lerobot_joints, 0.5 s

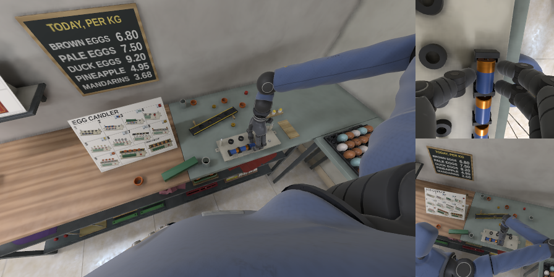R joints 95 60 -124 122 -69 -5 -37, 509 -390 43, -17 -1 -98, -98 -9 17, 27, tips 0 -24 176, 15 26 178, -15 26 177. Torso joints 806. Base. Head -14 56. Camera 125 -26 789, 54 -13 -83, -25 -97 0
{"j1.pos": 94.5, "j2.pos": 60.3, "j3.pos": -123.6, "j4.pos": 121.6, "j5.pos": -69.1, "j6.pos": -5.4, "j7.pos": -36.7, "grip.pos": 18, "thumb_x.pos": 0.0, "thumb_y.pos": -23.7, "thumb_z.pos": 175.8, "index_x.pos": 15.2, "index_y.pos": 25.8, "index_z.pos": 177.9, "middle_x.pos": -15.2, "middle_y.pos": 25.6, "middle_z.pos": 177.4, "t1.pos": 805.8, "forward.pos": 0.0, "left.pos": 0.0, "turn_left.pos": 0.0, "pan.pos": -14.2, "tilt.pos": 56.1}

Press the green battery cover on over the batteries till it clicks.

{"j1.pos": 97.8, "j2.pos": 57.4, "j3.pos": -121.0, "j4.pos": 130.6, "j5.pos": -71.9, "j6.pos": -6.4, "j7.pos": -26.7, "grip.pos": 32, "thumb_x.pos": 0.0, "thumb_y.pos": -38.9, "thumb_z.pos": 176.8, "index_x.pos": 15.2, "index_y.pos": 37.1, "index_z.pos": 177.9, "middle_x.pos": -15.2, "middle_y.pos": 37.1, "middle_z.pos": 178.5, "t1.pos": 804.3, "forward.pos": -0.1, "left.pos": -0.1, "turn_left.pos": 0.0, "pan.pos": -14.2, "tilt.pos": 56.1}
